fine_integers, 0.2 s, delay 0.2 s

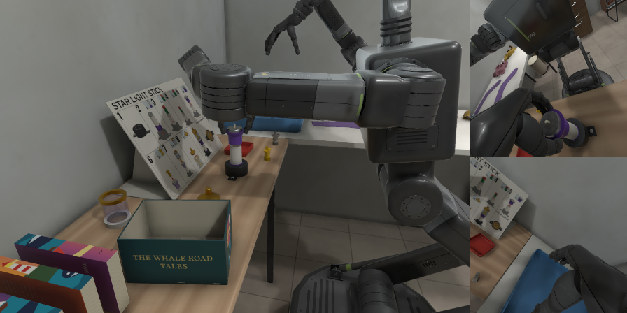R 375 -403 334, 0 0 -100, 100 0 0, 96, tips 15 -12 123, 21 106 124, 4 106 125, -13 107 122, -28 104 102. L 450 10 145, 0 0 -100, 93 36 0, 51, tips 15 -12 124, 24 -78 125, 6 -78 125, -10 -43 56, -22 -42 51. Base. Camera 198 812 415, 28 -88 -39, -96 -29 -3
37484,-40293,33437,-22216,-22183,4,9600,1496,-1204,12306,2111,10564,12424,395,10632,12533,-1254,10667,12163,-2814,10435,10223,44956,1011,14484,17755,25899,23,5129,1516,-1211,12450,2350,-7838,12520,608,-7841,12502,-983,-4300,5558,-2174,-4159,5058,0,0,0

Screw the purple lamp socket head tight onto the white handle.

37471,-40316,33389,-22214,-22180,19,9600,1492,-1200,12307,2113,10562,12425,393,10631,12533,-1256,10666,12164,-2815,10434,10224,44980,1088,14354,25776,17984,138,3671,1598,-3410,12149,2244,-6712,12357,596,-6816,12234,-998,-4279,5563,-2139,-4160,5064,1,-9,-3
